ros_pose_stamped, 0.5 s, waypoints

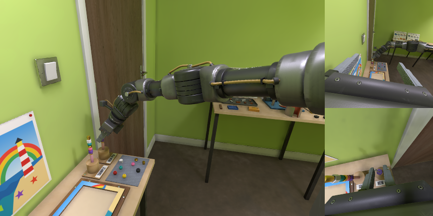R 805 -259 111, 53 29 -80, 48 -87 0, 24. L 536 147 503, 45 -86 -24, -89 -44 -9, 110. Camera 180 79 524, 59 -71 -37, -76 -65 2
right_pose: {position: {x: 0.8053, y: -0.2588, z: 0.1108}, orientation: {x: -0.918, y: -0.238, z: -0.307, w: 0.078}}
right_gripper: {position: 0.0245}
left_pose: {position: {x: 0.5362, y: 0.1474, z: 0.5034}, orientation: {x: 0.655, y: -0.439, z: 0.541, w: 0.292}}
left_gripper: {position: 0.1100}

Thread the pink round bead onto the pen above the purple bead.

right_pose: {position: {x: 0.6654, y: -0.3125, z: 0.0707}, orientation: {x: -0.915, y: -0.234, z: -0.320, w: 0.081}}
left_pose: {position: {x: 0.5359, y: 0.1466, z: 0.5035}, orientation: {x: 0.656, y: -0.438, z: 0.541, w: 0.292}}
